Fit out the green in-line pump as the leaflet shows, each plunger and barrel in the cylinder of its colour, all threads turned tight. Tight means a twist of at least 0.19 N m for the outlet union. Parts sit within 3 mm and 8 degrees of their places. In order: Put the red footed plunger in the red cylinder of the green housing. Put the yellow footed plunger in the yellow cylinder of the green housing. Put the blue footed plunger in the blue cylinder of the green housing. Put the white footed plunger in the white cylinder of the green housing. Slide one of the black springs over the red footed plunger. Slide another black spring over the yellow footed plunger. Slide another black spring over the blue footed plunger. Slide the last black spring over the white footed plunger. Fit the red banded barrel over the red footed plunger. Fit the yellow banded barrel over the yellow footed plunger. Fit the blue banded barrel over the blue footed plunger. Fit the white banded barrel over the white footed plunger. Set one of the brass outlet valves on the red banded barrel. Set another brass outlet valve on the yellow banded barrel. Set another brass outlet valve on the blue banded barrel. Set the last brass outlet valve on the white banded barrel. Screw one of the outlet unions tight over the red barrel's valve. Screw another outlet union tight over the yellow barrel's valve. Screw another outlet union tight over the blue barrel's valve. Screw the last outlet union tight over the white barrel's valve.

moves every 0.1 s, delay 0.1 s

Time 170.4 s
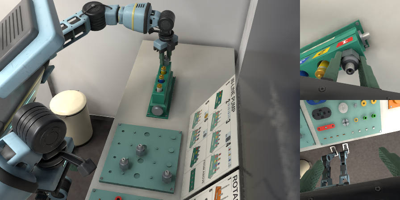C544 R448654338500600499483499401110e397633291 L514717541499600503575499566033e438657546

L499500499500527500500e500498501
L499500499499542501500
L499500499500551501500
L499500499500556501500
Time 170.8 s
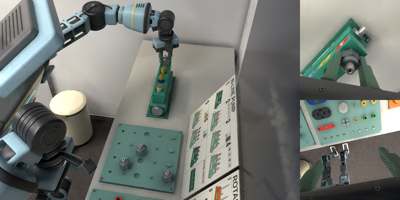C544 R448654338500600499483499401110e397633291 L514717541499600502596500527033e437657546

L498500499500557502500e500499500
L498500499500557502500
L498500499500557502500
L497500499501557502500
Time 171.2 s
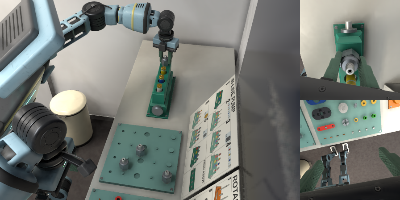C544 R448654338500600499483499401110e397633291 L515717541500600502585501447033e437657546

L497500499501557502500e500499500
L497500500501557503500
L497500500501557503500
L497500500502556502500e502499499
